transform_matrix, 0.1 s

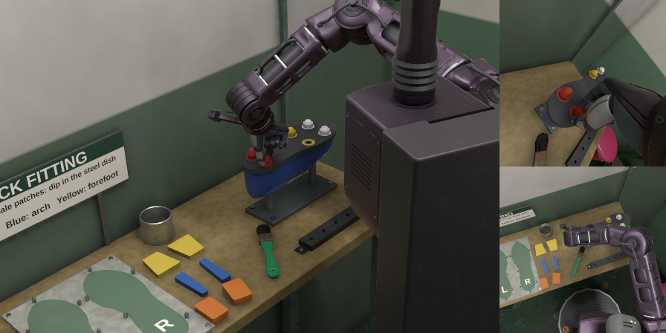R 471 81 160, 0 0 -100, 69 -73 0, 10, tips 13 24 105, 13 54 105, 6 38 52, -8 35 47, -18 35 43. Base. Camera -838 569 959, 82 -28 -50, -35 -93 -5
matrix: 0.728 0.685 0.000 0.471 0.685 -0.728 0.002 0.081 0.002 -0.001 -1.000 0.160; gripper: 0.010; thumb: 0.013 0.024 0.105; index: 0.013 0.054 0.105; middle: 0.006 0.038 0.052; ring: -0.008 0.035 0.047; little: -0.018 0.035 0.043
base: 0.000 0.000 0.000

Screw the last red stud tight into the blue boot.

matrix: 0.758 0.653 -0.001 0.470 0.653 -0.758 0.002 0.081 0.001 -0.002 -1.000 0.161; gripper: 0.013; thumb: 0.013 0.021 0.105; index: 0.013 0.057 0.105; ring: -0.007 0.035 0.047; little: -0.018 0.034 0.044
